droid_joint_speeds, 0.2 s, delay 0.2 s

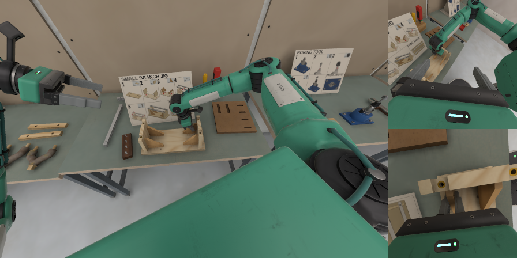R joints 86 33 -113 94 81 -84 -6, 564 -236 64, -11 -32 -94, -94 35 0, 11. L joints 56 30 -24 112 -76 90 -10, 511 81 448, -8 -85 -52, -98 -4 21, 110. Torso joints 675. Base. Camera 123 -32 679, 55 -27 -79, -43 -90 0

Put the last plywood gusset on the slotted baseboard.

[0.00, 0.00, 0.00, 0.01, 0.01, -0.01, 0.01, 0.68, 0.00, 0.00, 0.00, 0.01, 0.00, 0.00, 0.01, 0.00, 0.000, 0.000, 0.000, 0.00]
